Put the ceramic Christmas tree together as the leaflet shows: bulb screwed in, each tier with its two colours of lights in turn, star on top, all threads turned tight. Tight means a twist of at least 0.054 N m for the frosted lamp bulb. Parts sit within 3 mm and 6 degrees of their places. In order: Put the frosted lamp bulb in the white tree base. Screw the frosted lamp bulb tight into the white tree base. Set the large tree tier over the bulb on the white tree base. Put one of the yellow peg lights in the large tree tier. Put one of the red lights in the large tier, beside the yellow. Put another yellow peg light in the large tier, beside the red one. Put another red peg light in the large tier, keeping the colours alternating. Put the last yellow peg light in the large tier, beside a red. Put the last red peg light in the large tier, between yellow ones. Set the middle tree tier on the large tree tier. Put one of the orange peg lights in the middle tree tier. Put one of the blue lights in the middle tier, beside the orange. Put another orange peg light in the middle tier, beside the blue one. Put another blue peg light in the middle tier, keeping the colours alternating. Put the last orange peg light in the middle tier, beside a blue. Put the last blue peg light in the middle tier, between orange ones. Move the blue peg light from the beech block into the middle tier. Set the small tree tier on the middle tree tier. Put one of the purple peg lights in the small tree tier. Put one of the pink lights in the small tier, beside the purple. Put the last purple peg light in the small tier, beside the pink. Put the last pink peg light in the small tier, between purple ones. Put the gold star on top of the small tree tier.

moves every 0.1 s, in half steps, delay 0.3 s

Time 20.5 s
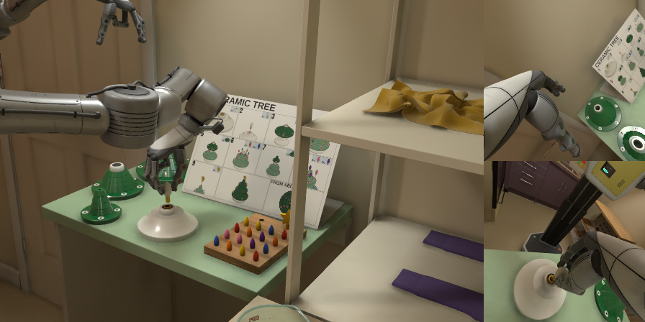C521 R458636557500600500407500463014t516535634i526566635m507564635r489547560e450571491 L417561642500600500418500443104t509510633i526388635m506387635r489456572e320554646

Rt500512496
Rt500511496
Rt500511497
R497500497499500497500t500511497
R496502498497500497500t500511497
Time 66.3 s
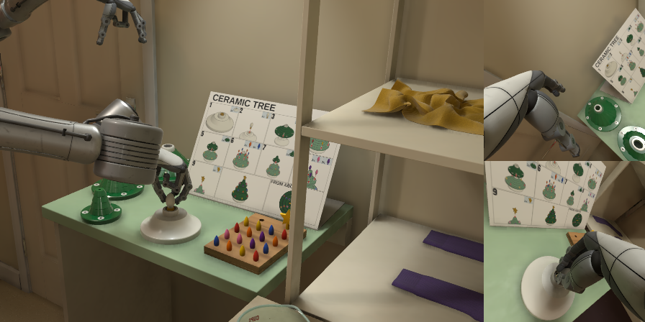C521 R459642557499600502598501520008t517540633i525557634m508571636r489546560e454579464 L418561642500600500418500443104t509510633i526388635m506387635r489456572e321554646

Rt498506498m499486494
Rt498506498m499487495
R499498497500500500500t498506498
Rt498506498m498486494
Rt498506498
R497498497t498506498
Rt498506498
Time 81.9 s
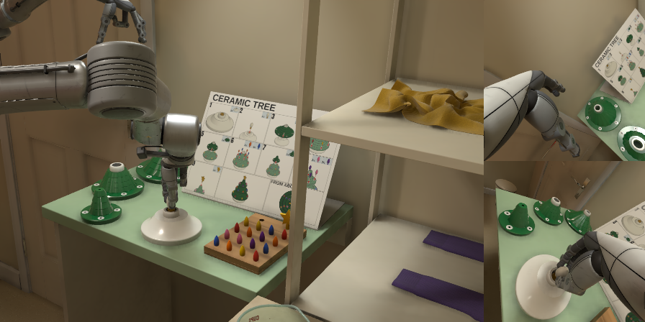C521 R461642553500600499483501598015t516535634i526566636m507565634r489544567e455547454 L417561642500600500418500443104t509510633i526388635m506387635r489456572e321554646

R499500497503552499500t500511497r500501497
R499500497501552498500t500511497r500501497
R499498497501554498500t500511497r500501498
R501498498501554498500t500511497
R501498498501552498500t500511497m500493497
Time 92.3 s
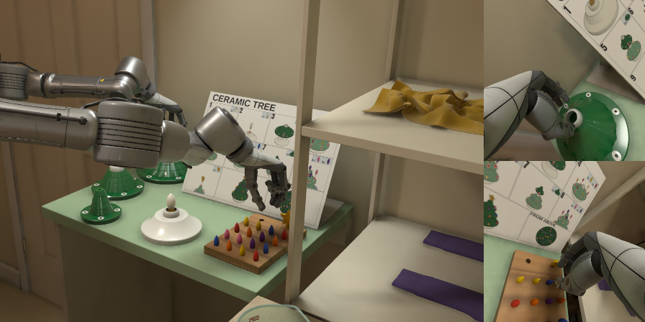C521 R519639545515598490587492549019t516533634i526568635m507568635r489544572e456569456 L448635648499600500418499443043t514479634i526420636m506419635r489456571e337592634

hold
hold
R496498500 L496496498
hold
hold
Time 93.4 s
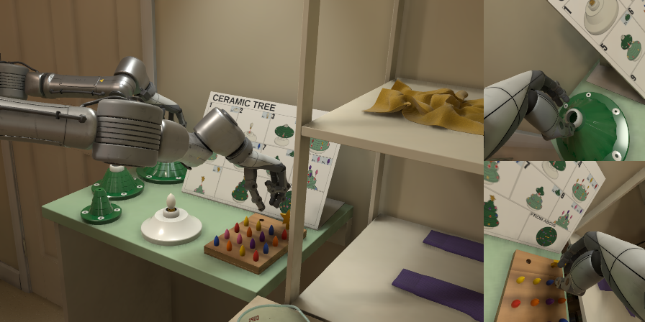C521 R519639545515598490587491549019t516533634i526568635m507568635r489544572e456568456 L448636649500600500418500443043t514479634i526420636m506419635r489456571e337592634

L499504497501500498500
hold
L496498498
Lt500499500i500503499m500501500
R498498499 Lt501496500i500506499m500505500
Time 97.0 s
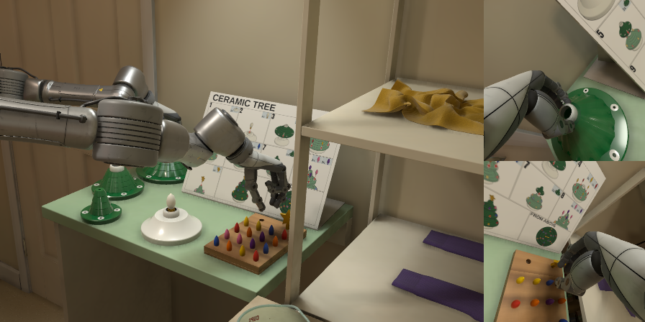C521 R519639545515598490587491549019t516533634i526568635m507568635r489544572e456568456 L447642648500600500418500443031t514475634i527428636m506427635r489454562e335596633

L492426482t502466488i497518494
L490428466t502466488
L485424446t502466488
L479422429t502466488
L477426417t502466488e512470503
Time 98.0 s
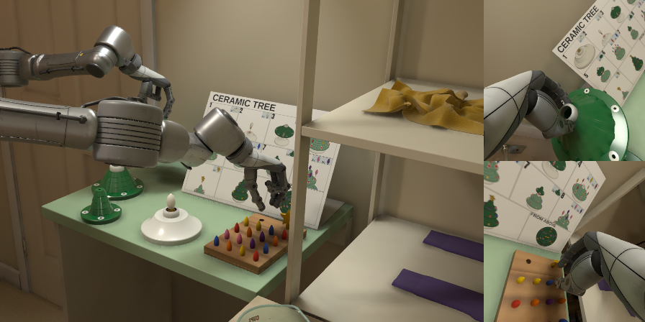C521 R519639545515598490587491549019t516533634i526568635m507568635r489544572e456568456 L442610627501600501418501443031t514475634i527428636m507427635r488453561e336583637

L542508401t502466488
L548520407t502466488e568506443
L548524414t502466488e562506443
L538524433t502466488e548510450
L519526463t502467488e525514469
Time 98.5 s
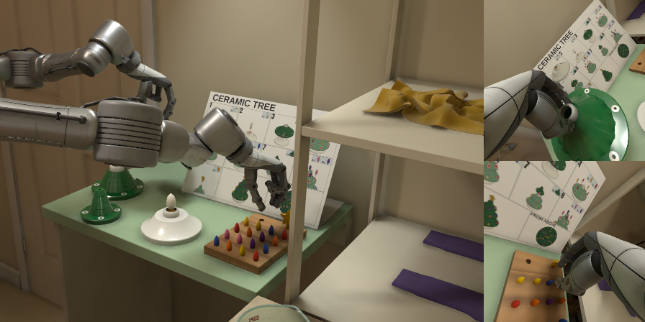C521 R519639545515598490587491549019t516533634i526568635m507568635r489544572e456568456 L448605601500600500418500443031t514475634i527428636m507427635r488453561e352582628

L504520484t502467488e508514486
L496508498t502467488e502508494
Lt501467488e501502498
Lt501467488
L496494498t501467488
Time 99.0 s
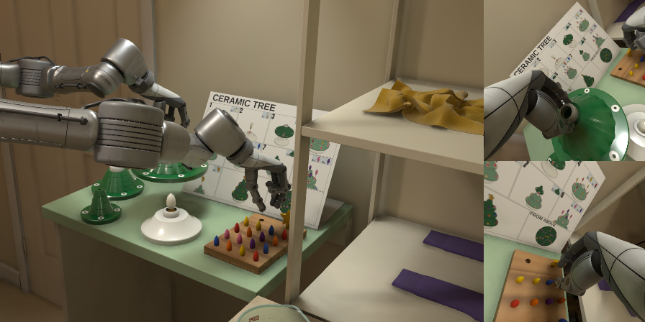C521 R519639545515598491587491549019t516533634i526568635m507568635r489544572e456568456 L457613586500600500418500443031t514475634i527428636m507427635r488453561e362585617

L497494492t501467488
L499492482t501467488
L501492461t501467488
L505492435t501467488
L508492417501498498500t501467489
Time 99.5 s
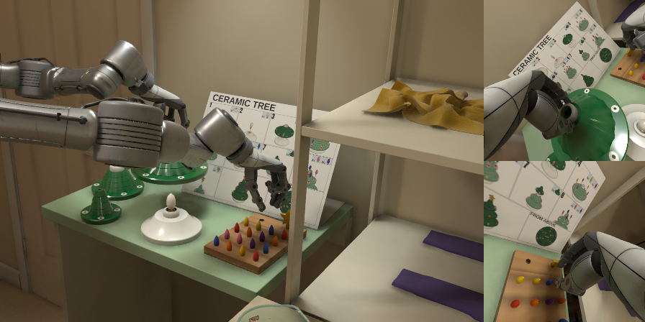C521 R519639545515598490587491549019t516533634i526568635m507568635r489544572e456568456 L457614585500600500418500443031t514475634i527428636m507427635r488453561e362586617

L509494409t501467488e544492444
L507496408502498501500t501467488
L506494416t501467488e539480447
L503500434501498498500t501467488e529468466
L499516470t501467488e515470491
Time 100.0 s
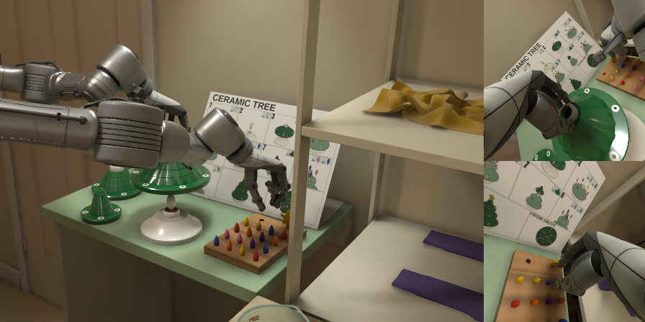C521 R519639545515598490587491549019t516533634i526568635m507568635r489544572e456568456 L459614567501600500418501442031t514475634i527428636m507427635r488453561e370586607

L496532494t501467488e504488502
L497538503t501467488e497506503
L497534503t501467488e496516498
L496528500t501467488e497518497
L494518498t501467488m500516493e496512498
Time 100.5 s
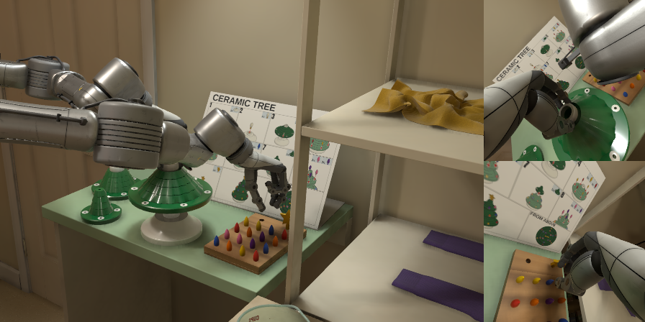C521 R519639545515598490587491549019t516533634i526568635m507568635r489544572e456569457 L461618553501600502419502441031t514475634i527428636m507427635r488453561e376581600

Lt501467488
Lt501467488
Lt501467488
L497494501t501467488
L497496501t501466489
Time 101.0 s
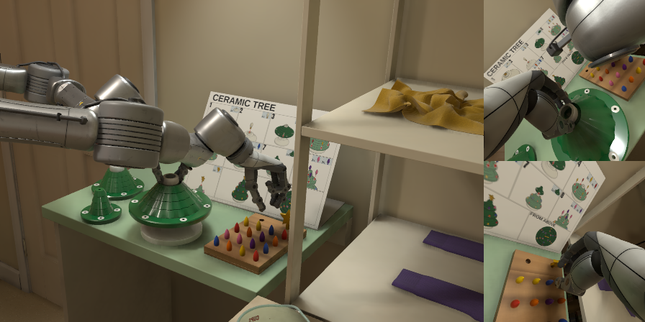C521 R519639545515598491587491549019t516533634i526568635m507568635r489544572e456568456 L461626553501600501419502441031t514475634i527428636m507427635r488453561e375584600

L497496503500498500500t501466489
L497498503t501466489
L496502500t501466488
L496504500t501466488
L496504500t501466488
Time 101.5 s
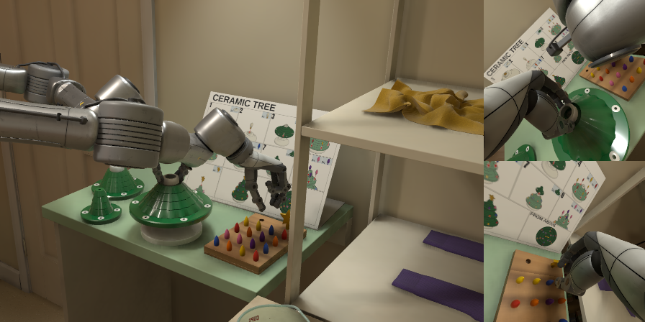C521 R519639545515598490587491549019t516533634i526568635m507568635r489544572e456568456 L461627553501600501419502441031t514475634i527428635m507427635r488453561e375584600

L496502500t501466489
L496502500t501466489
L496504500t501466489
L496504500t501466488
L496500500t501466488
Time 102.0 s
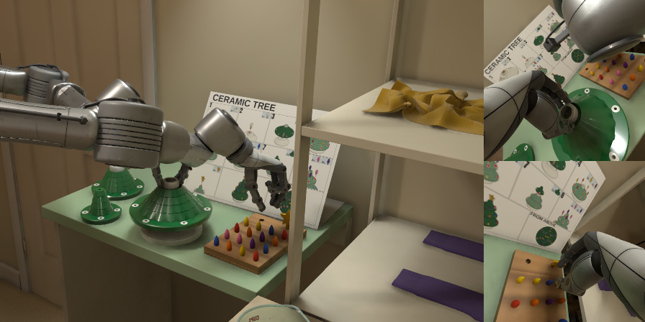C521 R519639545515598490587491549019t516533634i526568635m507568635r489544572e456568456 L461629554501600501420502440031t514475634i527428635m507427635r488453561e374586599

L496500500t501466488
Lt501466489
Lt501466489
Lt501466489
L497494501t501466489
Lt501466489
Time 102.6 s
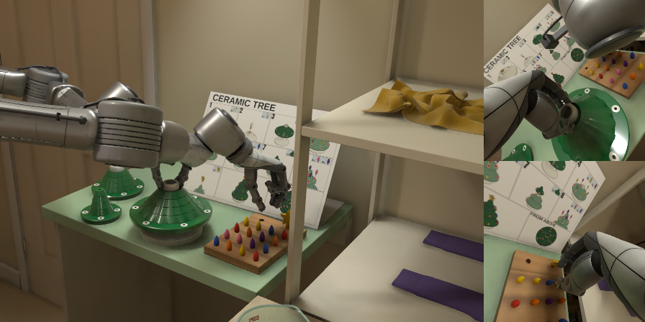C521 R519639545515598490587491549019t516533634i526568635m507568635r489544572e456568457 L461630554501600501420502440031t514475634i527428635m507427635r488453561e374587599

Lt501466488
Lt501466488i497517495m499515494
L496494500t501466488
Lt501466488
Lt501466488
Lt501466488
L497498501t500474492i497513496m499512495
Lt500491498i499505499m500504499
Lt500501500i500499500m500499500
hold
Li500499500m500499500
Lt500500499i500499500m500499500
Lt500502500i500497500m500497500
Lt499504500i500492500m500494500r500501503
Lt500503500i499494499r501503506
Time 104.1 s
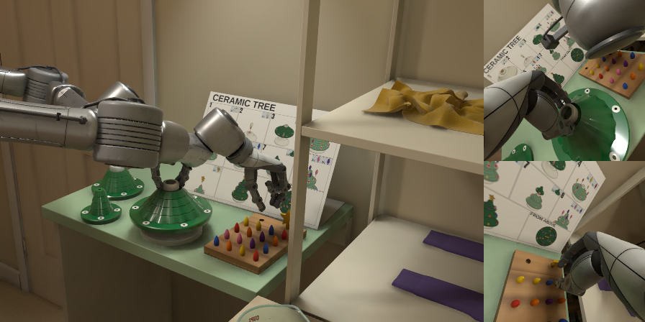C521 R519639545515598490587491549019t516533634i526568635m507568635r489544572e456568457 L461630554501600501420502440036t514478634i527426636m507425635r488453561e374587599

Lt500500501m500498500r501503507
L496494500t500498500i499500500r500502506
L496482498r500500505
R496496500 L495468502r500500503
R487496506 L482468518
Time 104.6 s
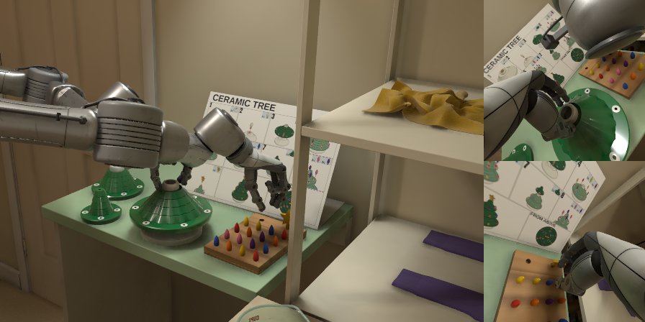C521 R519639545515598490587491549019t516533634i526568635m507568635r489544572e456568457 L461630554501600501420502440045t513480634i526420635m507420635r489456567e374587599

R474498515 L466474540
R453514531 L449486561
R439530540 L440496575499502502500e447502571
R448534533 L438502578e443498572
R468526520 L438502578
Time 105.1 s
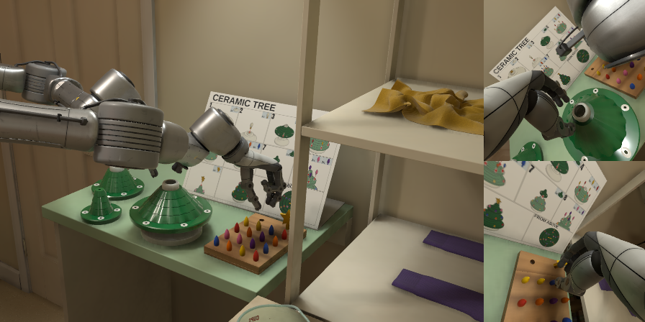C521 R515640547515598491587491549019t516533634i526568635m507568635r489544572e456569457 L456624559501600501420502441043t514479634i526420636m507420635r489457571e372585604

R484514507 L439502577
L439500577499502502500
L439500577
L438502578e424492555
L438502578499500502500
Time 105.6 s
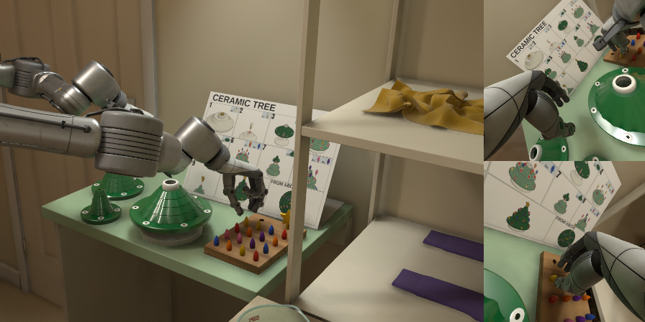C521 R506647554515598490587491549019t516533634i526568635m507568635r489544572e455574461 L440624581501600501419501441043t514479634i526420636m507420635r489457571e355586624

L438500578
L440500575499502502500
L444500568
L460502551
L475504531e467492512
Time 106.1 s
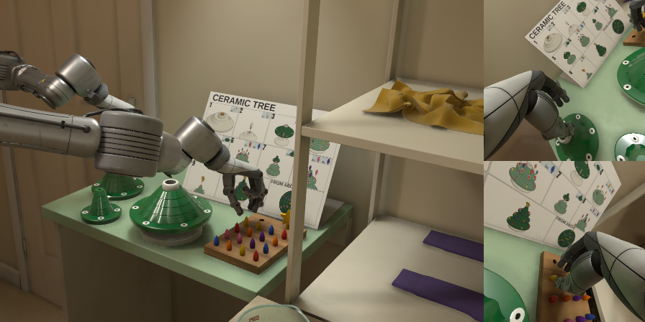C521 R506647554515598490587491549019t516533634i526568635m507568635r489544572e455574461 L424625603500600500418501442043t514479634i526420636m507420635r489457571e332585639

L488502513e487492506
hold
hold
hold
hold
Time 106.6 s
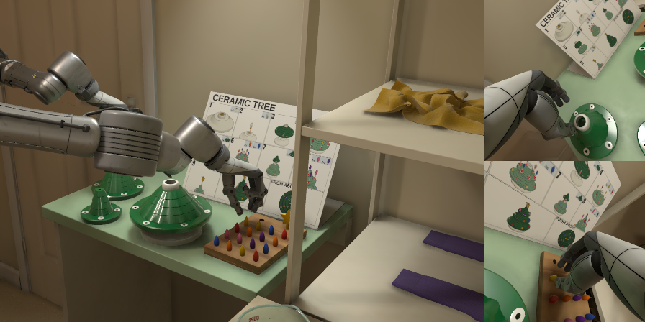C521 R506647554515598490587491549019t516533634i526568635m507568635r489544572e455574461 L416626613500600500418500443043t514479634i526420636m507420635r489457571e318583644

hold
hold
R497496497
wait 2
R498498499
hold
R498506499
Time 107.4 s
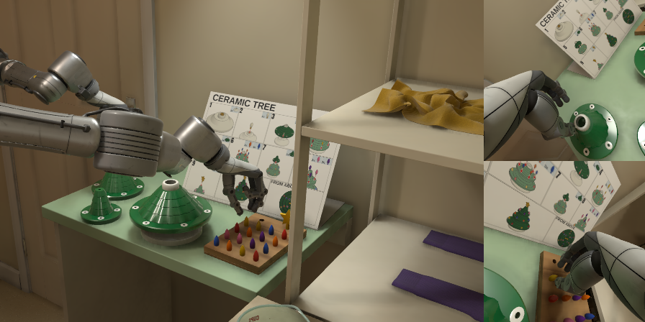C521 R506646553515598490587491549019t516533634i526568635m507568635r489544572e455574461 L416626612500600500418500443043t514479634i526420636m507420635r489457571e318583644

R499520497
R500530496
R501532498
R498526499
hold
hold
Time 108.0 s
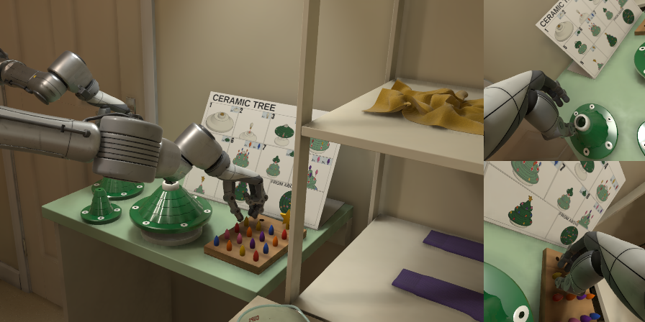C521 R506651553515598490587491549019t516533634i526568635m507568635r489544572e455577462 L416626612500600500418500443043t514479634i526420636m507420635r489457571e319583644

Rt500501500i500499500m500499500
Rt501504500i500496500m500496500
hold
Rt501504500i500496500m500496500
Rt500503500i500496500m500496500
Rt500503500i500496500m500496500
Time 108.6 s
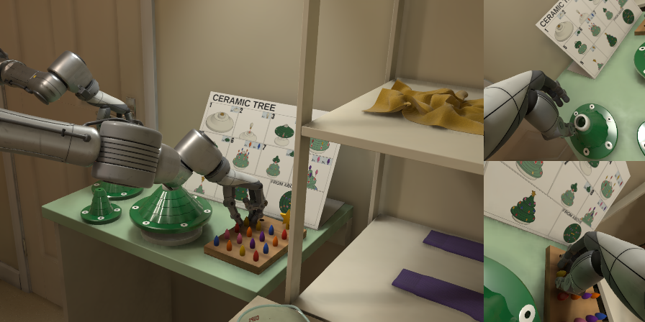C521 R506654553515598490587491549016t516534634i526567635m507567635r489544572e454579462 L416626612500600500418500443043t514479634i526420636m507420635r489457571e318583644

Rt500503500i500495500m500495500
Rt500499500i500495500m500495500
Rt500503499i499499499m500499499r500500499
Rt501508497i499499498m500499498r500500497
Rt501512496m500499498
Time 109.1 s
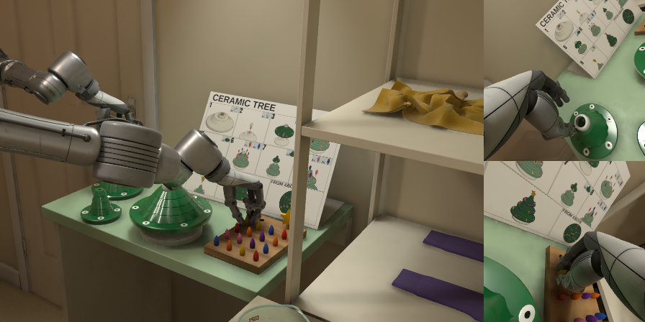C521 R506654553515598490587491549006t517538634i526561636m507561635r489544572e454579462 L416626612500600500418500443043t514479634i526420636m507420635r489457571e318583644

Rt501509497i499497499m500497499r500500497
Rt500507498i499496499r500500497
Rt500507499i499495499r500500497
Rt500507498m499496498r500500497
Rt500507498r500501497
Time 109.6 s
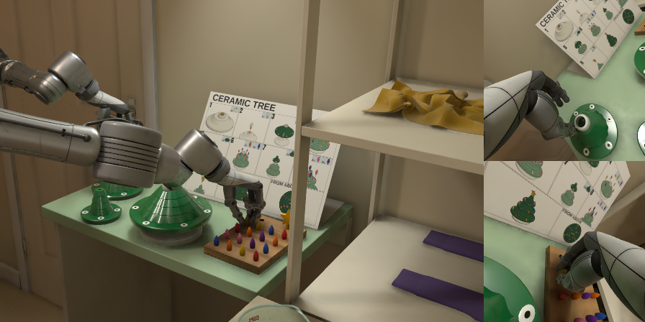C521 R506654553515598490587491549005t517540633i526561635m507561635r489544569e454579462 L416626612500600500418500443043t514479634i526420636m507420635r489457571e319583644

R498492499
R498484499t500507498r500501497e502484505
R498472499t500507498r500501497e504478506
R493462495t500508498
R474460485500508500500t500508498r500501498
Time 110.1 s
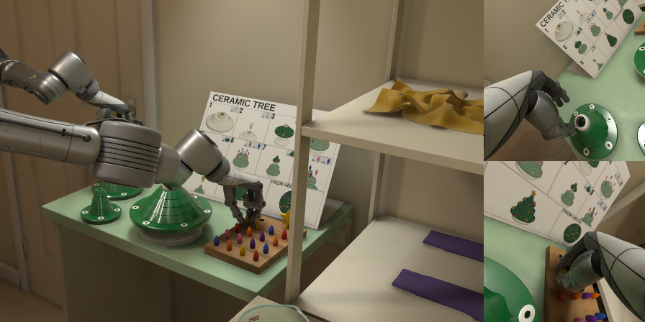C521 R506654553515598490587491549004t517540634i526560635m506560635r489545564e454579462 L416626612500600500418500443043t514479634i526420636m507420635r489457571e318583644

R450464473500516500500t500508498
R427468462499522502500t500508498 L496498498
R416472453499526502500t500507497e502488479
R411472453499528502500t500507497e501486481
R409472452497528501500t499507497e500494489
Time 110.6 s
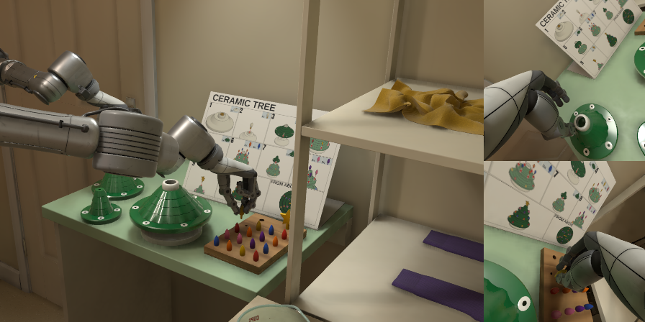C521 R501645551515598490589491544004t517540634i526561635m506560635r489546560e455573458 L416626612500600500418500443043t514479634i526420636m507420635r489457571e319583644

R411476453497528501500t499507498e500500496
R418484458497528501500t499507498e500504506
R447506472497518501500t499507498
R475524488t499508498
R491520496t499508498
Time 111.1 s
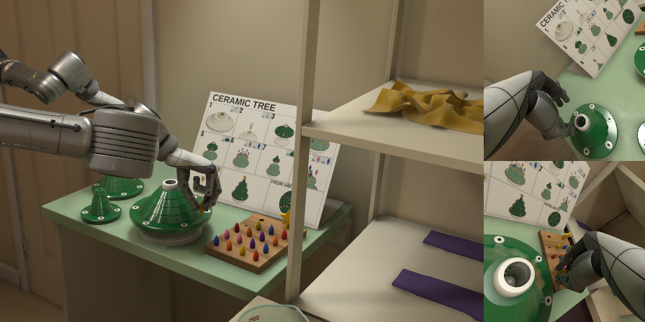C521 R477637538512599488597490520004t517540634i526561635m506560635r489546560e455571451 L416626613500600500418500443043t514479634i526420636m507420635r489457571e318583644

R498506499497500501500t499508498
Rt499507497i499495498
Rt499507497
Rt499507497
R494498498502500496500t499508498
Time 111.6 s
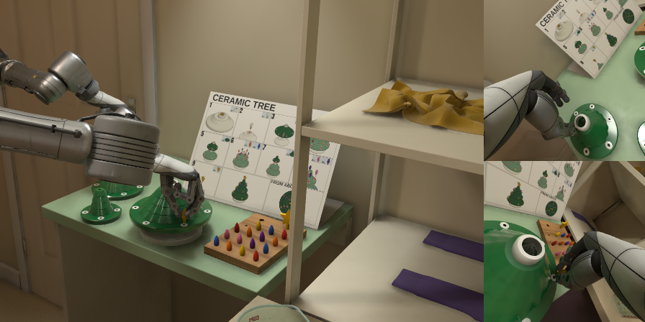C521 R470640534511598486599491512004t517540634i526561635m506560635r489546560e455574452 L416626613500600500418500443043t514479634i526420636m507420635r489457571e318583644

R493498497504500495500t499508498
R494502498t499508498m500498500
R498508499501500498500t498508498
R498510499t498508498
R498508499t498508498m500497499
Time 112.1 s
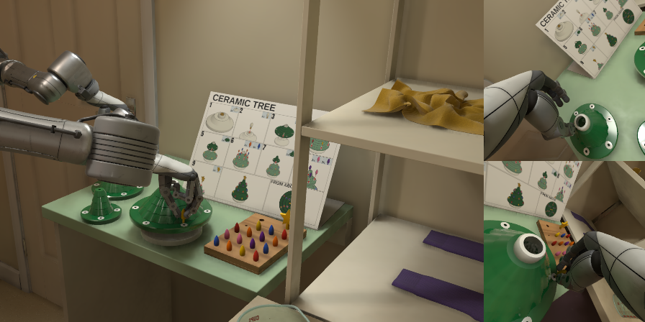C521 R470640534512598486599490513004t517540634i526560635m506560634r489546560e455574451 L416626613500600500418500443043t514479634i526420636m507420635r489457571e318583644

R496510498t498507498
R497514497t498507498
R499496497t498507498
R500490500t498507498
Rt498508497i499496499
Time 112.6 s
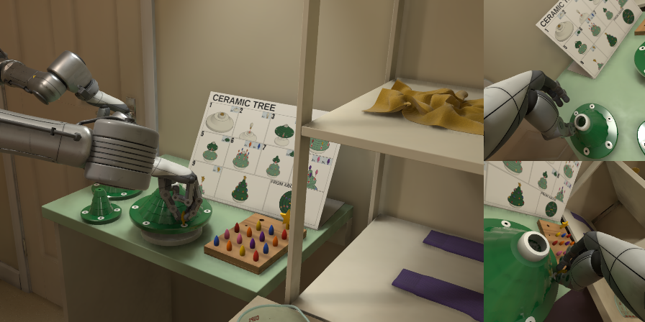C521 R470642534514598487599488512004t517540634i526560635m506560635r489546560e455576452 L416626612500600500418500443043t514479634i526420636m507420635r489457571e318583644

Rt498508497
Rt498508497
Rt497507497
R496494498t497507497
R496488498t497507498
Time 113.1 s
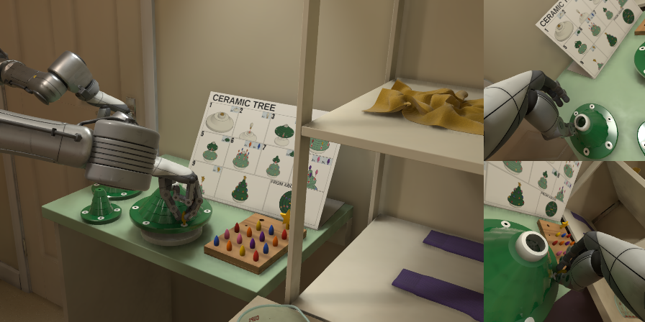C521 R470642534513598487599488512004t517540634i526560635m506560635r489546560e455576452 L416626613500600500418500443043t514479634i526420636m507420635r489457571e318583644

R499488497t497507498
R499492497t497507498
Rt497507497
R498498499t497507497
Rt497507498
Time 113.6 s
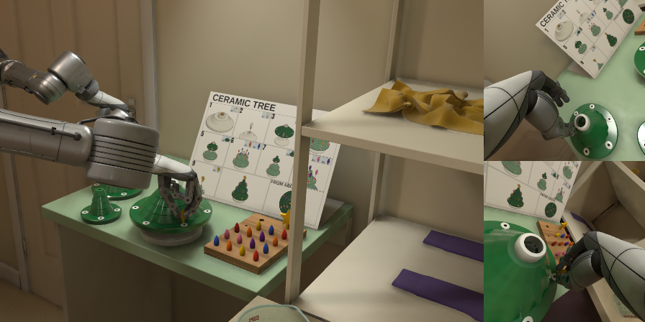C521 R470640534513598487599488512004t517540634i526560635m506560635r489546560e455575451 L416626613500600500418500443043t514479634i526420636m507420635r489457571e318583644

Rt497507498
Rt497507498
R498500499500500496500t497507498
R498500499497500490500t497507498
R498504499t497507498
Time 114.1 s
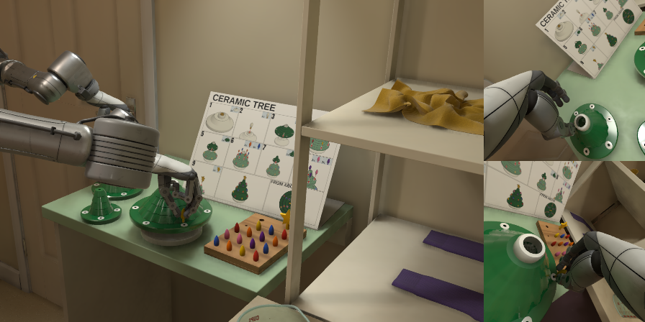C521 R470640534513598487599488512004t517540634i526560635m506560635r489546560e455575451 L416626613500600500418500443043t514479634i526420636m507420635r489457571e318583644

R497506501t497507497
R498508499t496507497m501497498
R498506499t496507498
R498506499t496507498
R498506499t496507498m500498499
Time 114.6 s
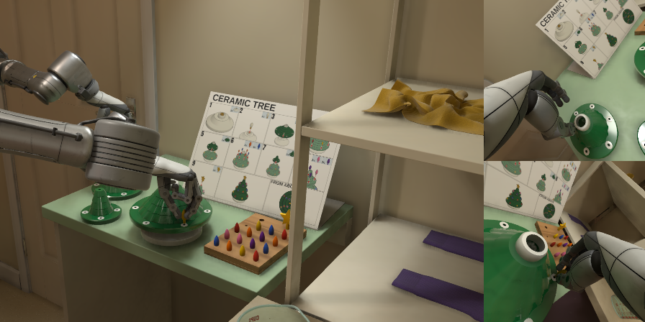C521 R470641534517597486598484512004t517540634i526560635m506560635r489546560e455576453 L416626613500600500418500443043t514479634i526420636m507420635r489457571e318583644

R499506497t496508498
R499506497t496508498
Rt496507498
R498500499t496507498
Rt496507498
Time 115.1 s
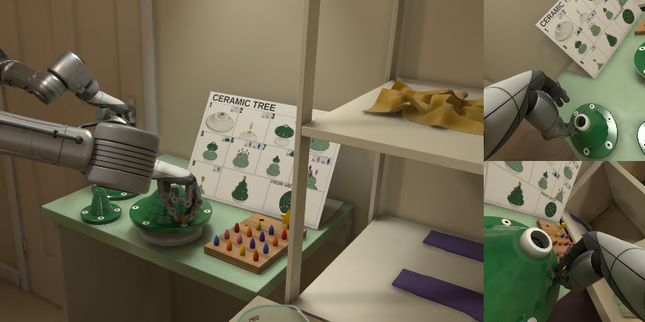C521 R470643534517597486598485513004t517540634i526560635m507560635r489546560e454578453 L416626613500600500418500443043t514479634i526420636m507420635r489457571e318583644

Rt496507498
Rt497506498i499497499
Rt499502500i500499500m500499500
Rt500499500i500501500m500501500
hold
Rt500499500i500501500m500501500
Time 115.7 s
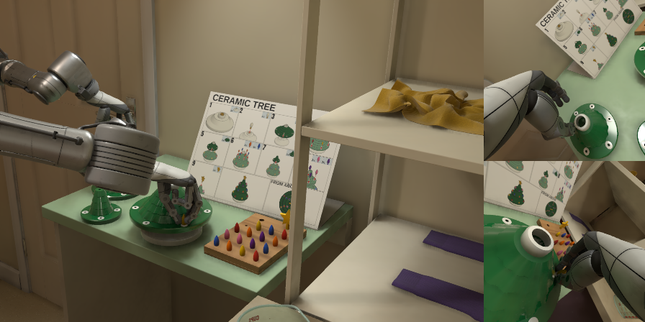C521 R470644534517597486598484513004t517540634i526560635m507560635r489546560e454578453 L416626613500600500418500443043t514479634i526420636m507420635r489457571e318583644

Rt500499500i500501500m500501500
Rt500498500i500502500m500503500
Ri500502500
Rt500498500
hold
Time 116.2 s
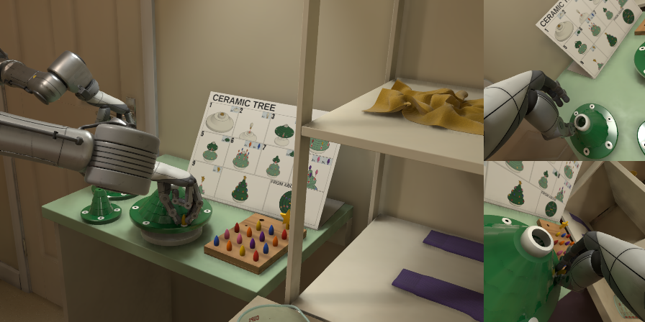C521 R470644534517597486598484513008t516538634i526562636m507562635r489546560e454578453 L416626613500600500418500443043t514479634i526420636m507420635r489457571e318583644

R496496498
R496480498
R501462498t500499500i500502500m500501500r500499503e504474500
R512456492500496500500t500497500i500504500m500504500r500499506
R526464483499488502500r500499507
R551486469499480502500r500499506
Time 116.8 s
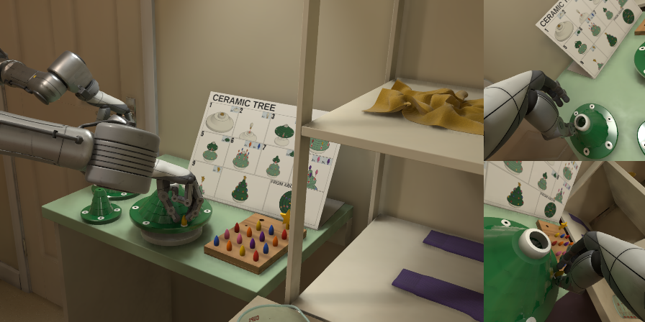C521 R470641534517598486598484512012t516536634i526564636m507564635r489546560e455577453 L416626613500600500418500443043t514479634i526420636m507420635r489457571e318583644

R572508460501472503500r500499505
R581520455500468504500r500499504e489476426
R583520454500466504500
R582520453501466503500
R579520454501468503500
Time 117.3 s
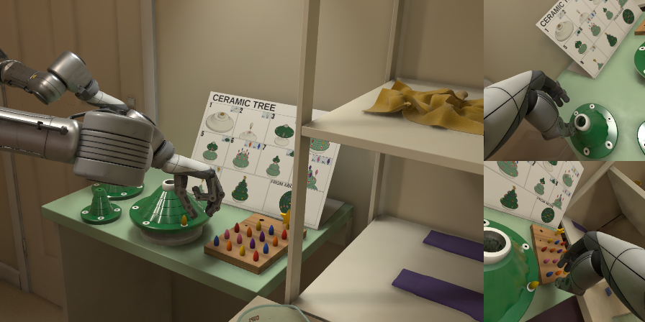C521 R483638528517598488595487530019t516533634i526568636m507568635r489544570e454569441 L416626612500600500418500443043t514479634i526420636m507420635r489457571e318583644

R578518456501468503500
R572518460501470503500
R551518471501480503500
R526516485500490500500
R507508492501496498500
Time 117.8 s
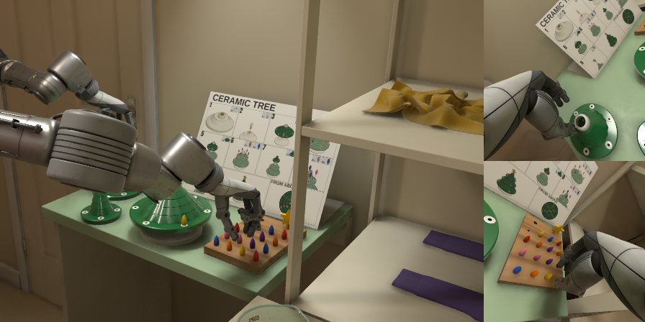C521 R506644516517598492581491557019t516533634i526568636m507568635r489544571e451565426 L416626612500600500418500443043t514479634i526420636m507420635r489457571e318583644

hold
hold
hold
hold
hold
